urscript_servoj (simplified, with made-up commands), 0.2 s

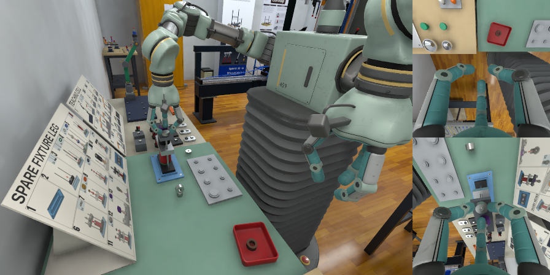R joints 108 17 -113 89 -101 93 -101, 524 -80 198, 0 -8 -100, 76 -65 5, 28, tips 0 -22 146, 19 11 147, -19 11 147. L joints 131 73 -112 127 -111 120 -48, 338 356 290, -1 0 -100, 49 -87 0, 29, tips 0 23 146, 20 -11 146, -20 -11 146. Torso joints 360. Base. Camera 630 490 505, -35 -79 -51, -92 38 4
right: servoj([1.8931, 0.2943, -1.9761, 1.5557, -1.7640, 1.6161, -1.7578])
right: rq_move(205)
right: set_thumb([0.000, -0.022, 0.146])
right: set_index([0.019, 0.011, 0.147])
right: set_middle([-0.019, 0.011, 0.147])
left: servoj([2.2928, 1.2722, -1.9558, 2.2228, -1.9349, 2.0932, -0.8367])
left: rq_move(202)
left: set_thumb([0.000, 0.023, 0.146])
left: set_index([0.020, -0.011, 0.146])
left: set_middle([-0.020, -0.011, 0.146])
set_torso([0.360])
set_base([0.000, 0.000, 0.0000])

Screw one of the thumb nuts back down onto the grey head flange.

right: servoj([1.8914, 0.2872, -2.0058, 1.5492, -1.7354, 1.5759, -2.3302])
right: set_thumb([0.000, -0.022, 0.147])
right: set_index([0.018, 0.011, 0.146])
left: rq_move(203)
left: set_thumb([0.000, 0.022, 0.146])
left: set_index([0.020, -0.012, 0.146])
set_base([0.000, 0.000, 0.0001])
